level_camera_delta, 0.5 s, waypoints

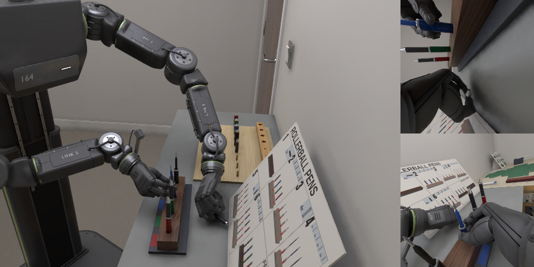R -65 544 721, 83 53 17, 19 0 -98, 7, tips 13 28 105, 19 47 106, 6 49 105, -8 36 47, -18 35 43. L 57 601 667, 49 71 -52, 73 0 68, 2, tips 15 -28 90, 15 -48 92, 6 -37 53, -8 -34 48, -18 -34 44. Base. Camera 616, 1 46 89, 100 -2 0

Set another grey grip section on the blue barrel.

R499500500500500500493t501519493i499489495m499491496r500500500l500500500 L498473502500500500499t501495497i501505497m500499499r499498499l500498499 B500500500
